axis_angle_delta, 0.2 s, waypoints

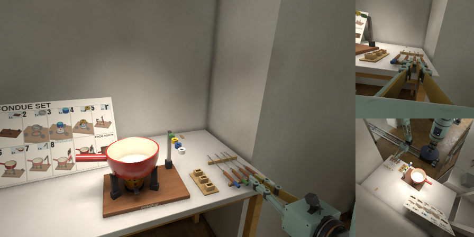R 897 -283 745, 100 0 -9, 0 -100 0, 12. Camera 462 223 1200, 87 -36 -34, -37 -93 3

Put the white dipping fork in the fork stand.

position: 0.0 0.0 2.0; rotation: -0.01 1.00 0.00 0.4; gripper: 0.0
